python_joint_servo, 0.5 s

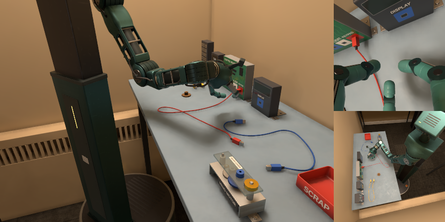R joints 97 30 79 82 -101 96, 227 -471 93, 64 -11 -76, -77 -16 -62, 32, tips 0 -24 152, 21 12 152, -21 12 153. Torso joints 677. Base. Camera -589 -867 461, 67 60 -44, 64 -77 -6
arm.servo_j([1.689, 0.524, 1.378, 1.434, -1.762, 1.684])
arm.gripper.move(0.032)
arm.move_thumb(0.000, -0.024, 0.152)
arm.move_index(0.021, 0.012, 0.152)
arm.move_middle(-0.021, 0.012, 0.153)
torso.move(0.677)
base.move(0.000, 0.000, 0.000)

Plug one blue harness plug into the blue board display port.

arm.servo_j([1.794, 0.556, 1.239, 1.353, -1.592, 1.750])
arm.move_thumb(0.000, -0.025, 0.152)
arm.move_index(0.021, 0.013, 0.152)
arm.move_middle(-0.022, 0.012, 0.152)
